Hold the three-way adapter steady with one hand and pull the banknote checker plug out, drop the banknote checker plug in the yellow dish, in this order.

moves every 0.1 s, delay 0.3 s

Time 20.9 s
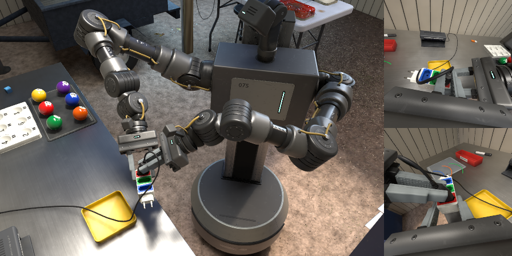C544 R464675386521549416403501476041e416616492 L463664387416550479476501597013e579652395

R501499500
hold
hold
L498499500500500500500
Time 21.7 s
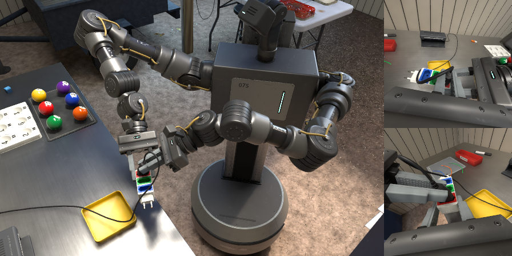C544 R464676386521550416403501477041e416616492 L463665387416549479476500597013e579653395

L494494499501499498500
L494492499
L495491500
L496489500
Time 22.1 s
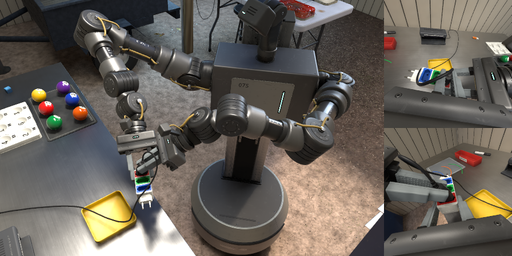C544 R463675386521549416403502477041e415617493 L462664387419556480476501597013e575647398

L496488500
L496486500
L501493500
L501494500
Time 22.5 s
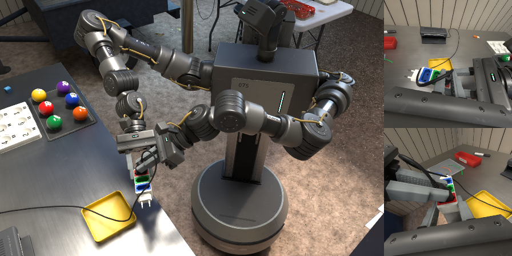C544 R464676386521550416403501476041e416616492 L460661387419555479476500597013e574645400

L501494500499500501500
L501493500
L502493501500500501500
L502494501500500501500
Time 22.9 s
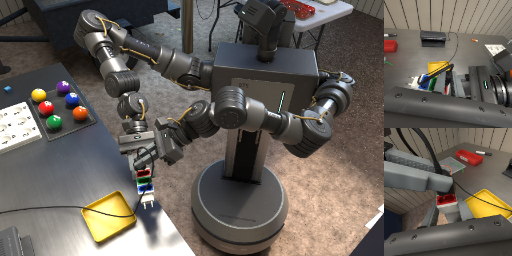C544 R465676386521550416403501476041e416616492 L461658387419554479475500597013e574644400

L501496500
L500498500
hold
hold
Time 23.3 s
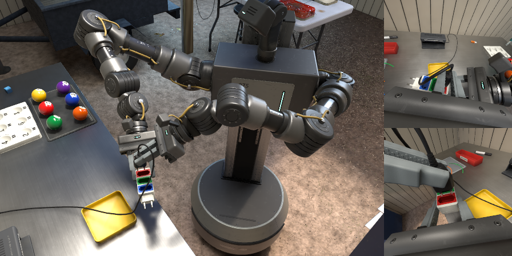C544 R465676386521550416403501476041e416616492 L461656387418553479475500597013e575643400

hold
R496501504500495500500 L502499499505499502500
R492502508500489500500 L502498498509497504500
R487504513500485500500 L502498497511496504500
R486505515500482500500 L501498498512496504500
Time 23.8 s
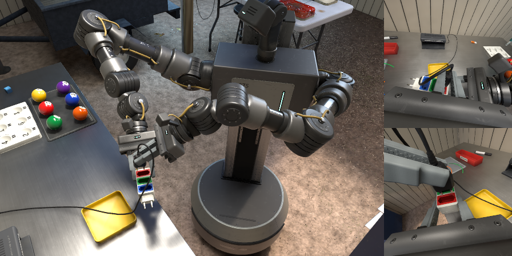C544 R464676386521550416403500476041e415618493 L461656387418553479475500597013e575643399

R486504516500481500500 L502497497512496504500
R485504517500480500500 L503497496512495504500
R485505517500480500500 L503498496511495504500
R484505517500480500500 L502497497511496504500
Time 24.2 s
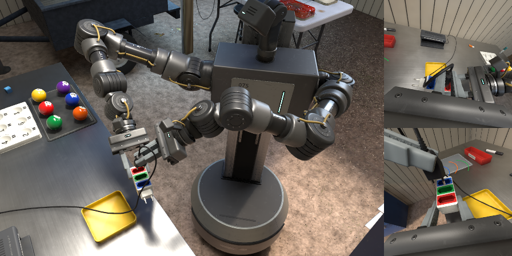C544 R459678392540550423411500454041e407634504 L462655386416551483470482594013e576646398

R484505517500481501500 L502497497512496504500
R484505518500481501500 L503497497512496504500
R484505518501480500500 L503498497511496505500
R483505518501480500500 L503497496511496505500
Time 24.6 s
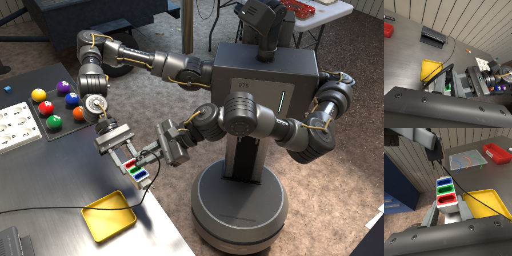C544 R453680399560550437428500431041e405642508 L463654384414549486466466588013e577649397

R482505518500480501500 L502497496512496504500
R483505519500480501500 L502497497512496504500
R483505519501480501500 L502497498511496504500
R482505518501480500500 L503498497510496503500
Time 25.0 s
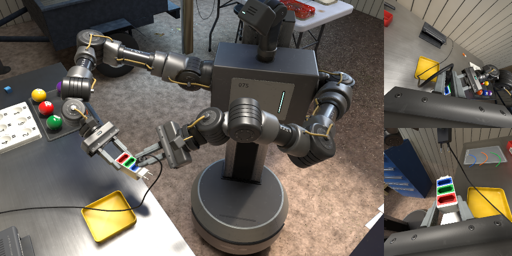C544 R446682406574550454447500415041e406640506 L463653383412546488464451579013e578652396

R482506518501480500500 L502498498506497502500
R482507519500480501500
R482508519500480501500
R482510519501480501500
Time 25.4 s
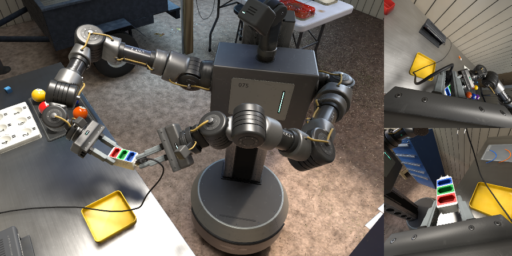C544 R438684415584550479476500403041e409630495 L464652382410543490462436567013e578655395

R482515518501480501500
R481521518501480501500
R484531515501483500500
R488538512501487500500 L500500500
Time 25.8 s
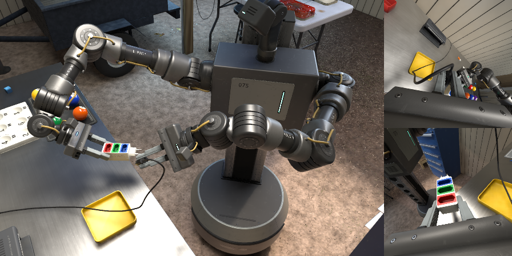C544 R430688423586551504505499400041e413624481 L464652382410543490462436566013e578655395

R494534507500493501500
R498524502500498501500
R500512500
R501504500
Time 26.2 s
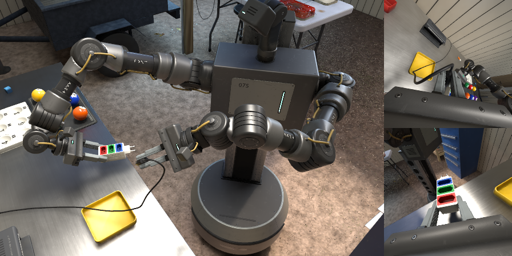C544 R424701429583550523526500404041e415630468 L464652381410543490462436566013e578655395

hold
hold
hold
R500500500500500500525
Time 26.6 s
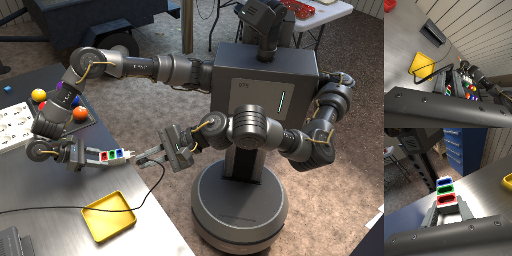C544 R424706429583551523527500404041e414631467 L464652382410543490462436566013e578655395

hold
hold
hold
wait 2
R496498499499500502500
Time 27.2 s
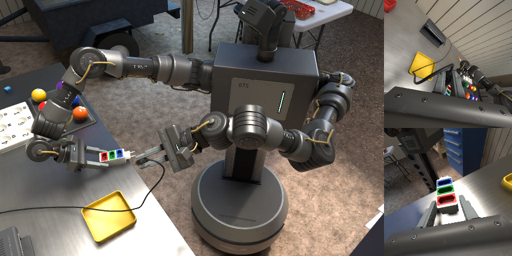C544 R423706429583551523527500404060e414632467 L464652382410543490462436566013e578655395

R487495496499500505500
R479486494498500507500
R476473493498500508500
R481460493498501506500e510479502
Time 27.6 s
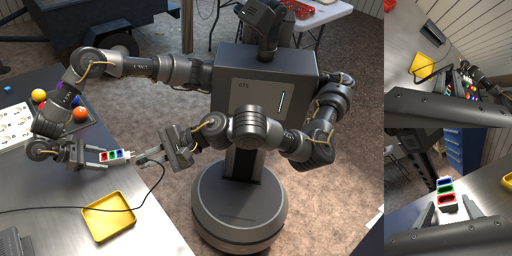C544 R421705428581554523527500404066e415631467 L464652382410543490462436566013e578655395

R493451495499505502500
R504451494499510498500
R511459494498514496500
R513469493498517494500
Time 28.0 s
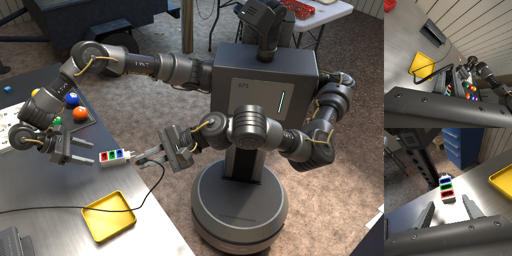C544 R414690425577561519524500403066e418623468 L464652381410543490462436566013e578655395

R514475492498518494500
R514478491498519494500
R515480491497518494500
R515482492497519494500
